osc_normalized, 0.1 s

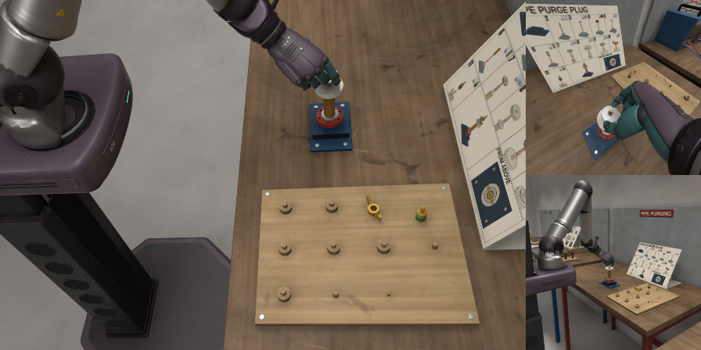R 527 181 1010, 39 30 -87, 60 -80 0, 18, tips 15 24 124, 15 69 125, 7 45 63, -10 42 56, -22 41 51. Base. Camera 519 -558 1689, -13 59 -80, 99 5 -13

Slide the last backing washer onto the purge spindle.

[0.000, 0.001, -0.024, -0.037, 0.052, 0.000, 0.94, 0.000, 0.000, 0.000, 0.000, 0.000, 0.000, 0.000, 0.000, 0.000, 0.000, 0.000, 0.000, 0.000, 0.000, 0.000, 0.000, 0.000, 0.000]
